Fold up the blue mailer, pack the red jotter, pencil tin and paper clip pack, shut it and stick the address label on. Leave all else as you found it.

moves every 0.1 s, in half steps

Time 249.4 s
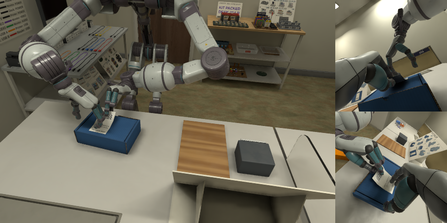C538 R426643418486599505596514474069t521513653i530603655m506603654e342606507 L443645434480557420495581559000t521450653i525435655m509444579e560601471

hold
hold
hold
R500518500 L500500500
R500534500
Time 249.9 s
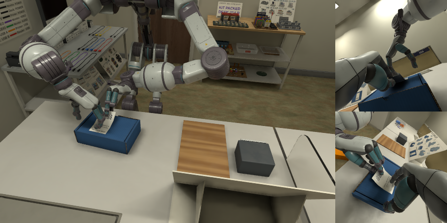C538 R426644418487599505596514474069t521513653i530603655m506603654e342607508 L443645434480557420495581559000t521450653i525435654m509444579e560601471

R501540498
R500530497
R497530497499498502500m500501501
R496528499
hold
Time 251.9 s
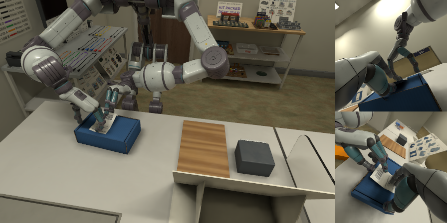C538 R427647418490599502596511475067t521514653i530601655m506601654e343609509 L444645434480556420495581558010t520465653i524424655m509445587e560601471

Rm499508503 L506502528t502499500
L509500539t501498500m500500503e506506505
Rm499507503 L513496541t500498500
Ri500503501 L515496533t499497500m500500503e519516518
Ri500502501 L517496530t499497500m500500502e528528528
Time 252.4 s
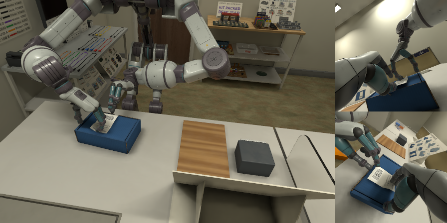C538 R427647418490599502596510475070t521514653i529605655m506603654e343609509 L446644443480557420495581558008t523462653i524423655m509446591e562604474

Ri500501500 L527490530t499498500e540526536
Ri500501500 L539484532e554524544
Ri500500499 L553474520
Rm499506502 L566472508
Ri500499500 L568470496e572458526
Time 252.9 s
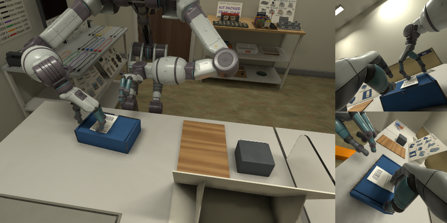C538 R427647418490599502596510475069t521514653i529604654m506602654e343609509 L458638450480557420495581559006t522461653i524423655m509446593e577606484

L559474494e563458521
R496528499 L535484495
Ri500499501 L514496496
Ri501498501
Ri501498500 L499502494
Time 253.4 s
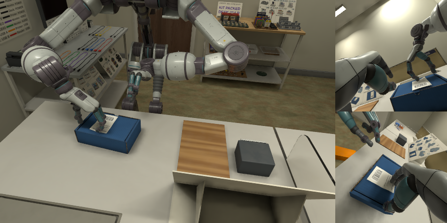C538 R427647418490599502596510474069t521514653i529604655m506602654e343609509 L467634450480557420495581558006t522460653i524423655m509446593e586600487

hold
Ri500497500
Rm499507503
Rm499508503
Ri501497500
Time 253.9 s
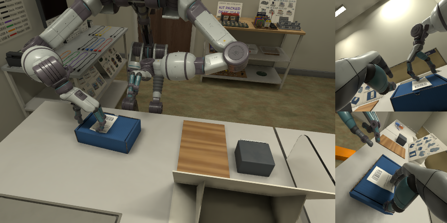C538 R427647418490599502596510474068t521514653i530603655m506602654e343609509 L467634450480556420495581558006t522460653i524423655m509446593e586600487

hold
Ri501496500 L499504494
Ri500497500 L498506493
hold
hold
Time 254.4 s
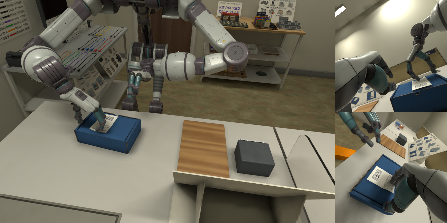C538 R427647418490599502596510474067t521514653i530601655m506602654e343609509 L467634450480556420495581558006t522460653i524423655m509446593e586600487

Rm499509503
hold
R494518501i499500500 L509498492t500503500i500497500
R494496501 L531490484t500507500i499493500
R499478507i500501500m499508502 L552484478t500510500i499490500e553458523
R508472528i500502500 L563478477t500511500i498489500e563446531
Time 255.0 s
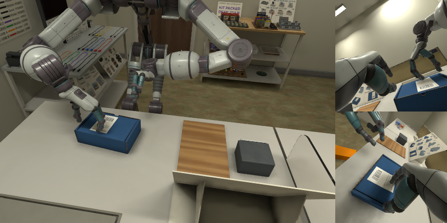C538 R426645419488599503596512474071t521514653i529601655m505609657e342608509 L473632447480557420495581558015t522466653i523417655m509446593e592596490

R514482545m500496498 L567474478t500511500i499489500e566444539
R512508549i500501500m501493498 L567474478t500511500i499489500e566448546
R509532536m501493498 L563476477t500512500i499489500e561450545
R503542515 L556480479502500501500t500512500i499489500e551454542
R500538503 L542486483t500512500i500489500
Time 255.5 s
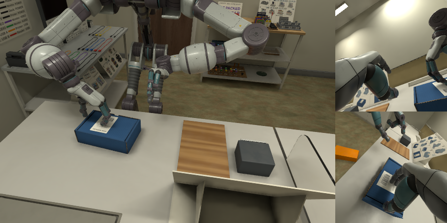C538 R429647428487599503596514474068t521513653i530602655m506602654e339610513 L490625441480557420495581559040t521484653i521400655m509446593e609582501

R497528500 L523494491t500512500i500489500
L509500495t500511500i500489500
Lt500511500i500489500
R494516501i500503500 Lt500508500
R496494502i500503501m500502502
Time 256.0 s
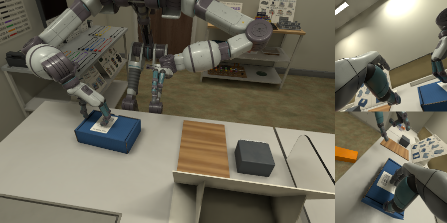C538 R429648428489599503596511474067t521513653i530601654m506601653e339611514 L493624440480557420495581559066t521501653i521383655m509446593e611579504

R499474507i500503501m500502502
R507468526i500501500
R510480542i500499500m500499500
R510510542m500499499e486504517
R509532530e490510518
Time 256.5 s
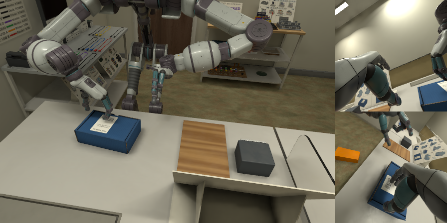C538 R431644435486599504596514474069t521514653i530603655m506603655e337610516 L493624440480557420495581559068t521503653i521382655m509446593e611579504

R504542514
R500536503
hold
R497524500
hold
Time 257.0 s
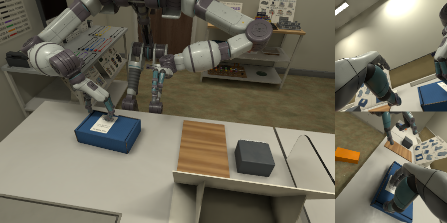C538 R432648437489599503596512474066t521514653i530601655m506600654e336612518 L493624440480557420495581559068t521503653i521382655m509446593e611579504

R496514499i500502500m500503501
R494488501i500503500m500504501
R483462502
R461436504i500501500m500501501
R441432509i500499500m500499500
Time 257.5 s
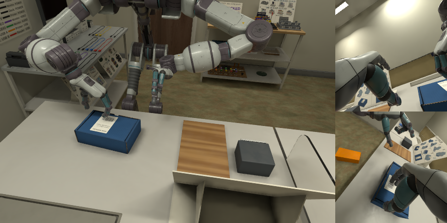C538 R428641437487599504596514475069t521514653i530603655m506604655e333608518 L493624439480557420495581559068t521503653i521382655m509446593e611579504

R436450509
R447476508
R469490503
hold
R500500500
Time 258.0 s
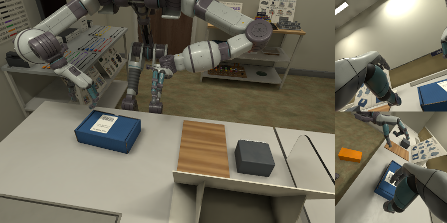C538 R416633439487599504596514474068t521514653i530602655m506603655e327604522 L493624440480557420495581559068t521503653i521382655m509446593e611579504

R500500500
hold
hold
hold
hold
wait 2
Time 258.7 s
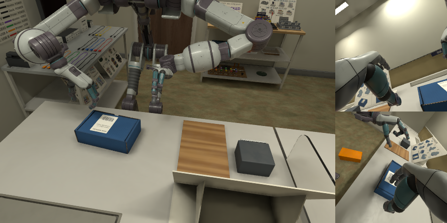C538 R416633439486599504596514474068t521514653i530602655m506603655e327604522 L493624440480557420495581559068t521503653i521382655m509446593e611579504

L500498503
hold
hold
R496498502498502499500
R471480513496508492500t500496500i500504500m500503500
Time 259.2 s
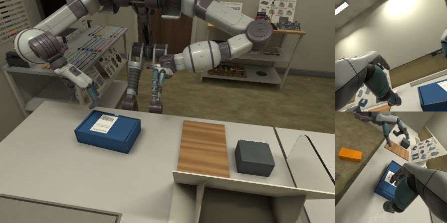C538 R416633439487599504596514474068t521514653i530602655m506603655e326604522 L493624440480557420495581559068t521503653i521382655m509446593e612579504

R441460524494518482500t500493500i500507500m500507500
R418446534489524475500t500490500i500510500m500510500e423476603
R411444538489526473500t500489500i500511500m500511500e421470619
R422448535490524474500t500490500i500509500m500509500e434470612
R440460526492520481500
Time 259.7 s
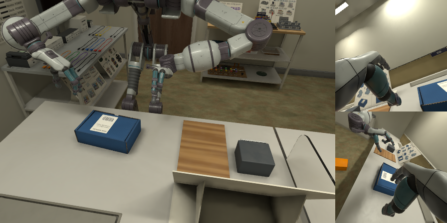C538 R398620447507600496589492455095t521501653i530616655m506616655e309598548 L493624440480557420495581559068t521503653i521382655m509446593e611579504

R465478515496512489500
R485492506
hold
L500500500
hold
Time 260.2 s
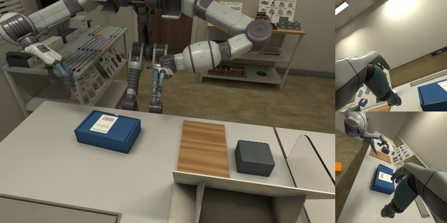C538 R394617449512599494586487451100t521497653i530618655m506618655e306595554 L493624440480557420495581559068t521503653i521382655m509446593e612579504

hold
hold
hold
hold
hold
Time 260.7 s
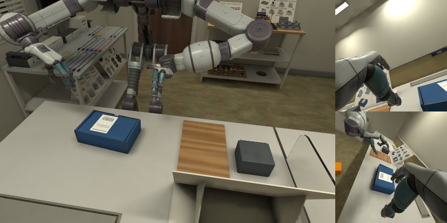C538 R394617449512599494586487451100t521497653i530618655m506618655e306595554 L493624440480557420495581559068t521503653i521382655m509446593e612579504

hold
hold
hold
